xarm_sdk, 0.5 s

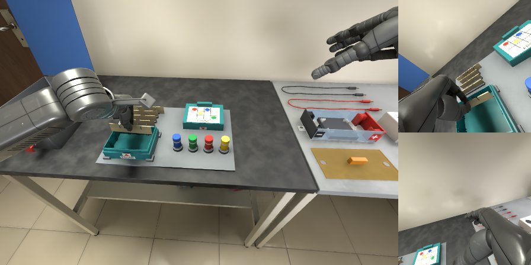R 498 -227 312, 50 55 -67, 81 -58 13, 96, tips 15 -12 123, 21 106 124, 4 106 125, -13 107 122, -28 104 102. L 561 207 83, 9 8 -99, -99 -6 -9, 0, tips 15 -41 124, 16 -53 125, 6 -45 62, -10 -42 56, -22 -42 51. Camera 183 0 437, 70 0 -71, 0 -100 0
right.set_servo_cartesian([497.8, -226.6, 312.2, 169.2, -46.9, 62.5])
right.set_gripper_position(850)
right.move_thumb(14.9, -12.0, 123.1)
right.move_index(21.1, 105.6, 124.2)
right.move_middle(3.9, 106.3, 125.3)
right.move_ring(-12.6, 106.7, 121.6)
right.move_little(-28.2, 104.4, 102.2)
left.set_servo_cartesian([561.0, 206.7, 82.7, -174.7, 4.3, -86.0])
left.set_gripper_position(0)
left.move_thumb(14.8, -41.3, 124.3)
left.move_index(16.4, -53.5, 125.3)
left.move_middle(6.3, -45.2, 62.4)
left.move_ring(-9.9, -42.1, 56.2)
left.move_little(-21.8, -41.7, 51.1)

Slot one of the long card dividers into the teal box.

right.set_servo_cartesian([497.6, -226.9, 312.2, 169.3, -46.9, 62.4])
left.set_servo_cartesian([561.6, 205.9, 74.6, -174.9, 2.2, -85.9])
left.move_thumb(15.8, -50.0, 121.3)
left.move_index(17.7, -45.0, 122.3)
left.move_middle(6.3, -45.2, 62.2)
left.move_ring(-10.4, -41.6, 56.7)
left.move_little(-21.5, -41.8, 51.2)
